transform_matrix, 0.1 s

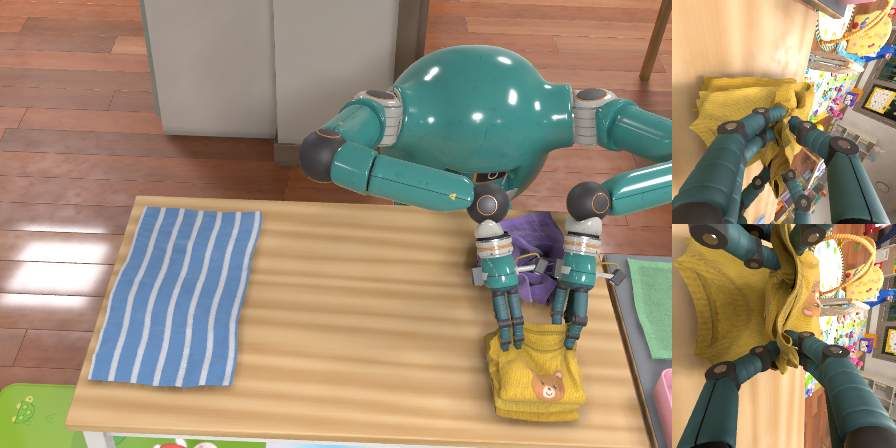R 670 -45 868, 63 16 -76, 77 -3 64, 2, tips 0 -11 143, 12 5 147, -12 10 146. L 676 53 873, 66 -16 -73, 75 2 67, 1, tips 0 11 145, 12 -6 147, -12 -8 146. Base. Camera 1581 -403 1993, -73 5 -68, 5 100 2
right matrix: -0.075 0.770 0.634 0.670 0.987 -0.031 0.155 -0.045 0.139 0.638 -0.757 0.868; gripper: 0.002; thumb: 0.000 -0.011 0.143; index: 0.012 0.005 0.147; middle: -0.012 0.010 0.146
left matrix: 0.098 0.746 0.659 0.676 0.986 0.016 -0.165 0.053 -0.133 0.666 -0.734 0.873; gripper: 0.001; thumb: 0.000 0.011 0.145; index: 0.012 -0.006 0.147; middle: -0.012 -0.008 0.146
base: 0.000 0.000 0.000

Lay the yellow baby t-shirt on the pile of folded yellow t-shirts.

right matrix: -0.067 0.804 0.591 0.666 0.987 -0.032 0.155 -0.045 0.143 0.594 -0.791 0.860; gripper: 0.000; thumb: 0.000 0.016 0.126; index: 0.012 -0.021 0.130; middle: -0.012 -0.014 0.133
left matrix: 0.090 0.781 0.618 0.673 0.986 0.016 -0.164 0.053 -0.138 0.624 -0.769 0.865; gripper: 0.000; thumb: 0.000 -0.022 0.124; index: 0.012 0.022 0.131; middle: -0.012 0.017 0.132
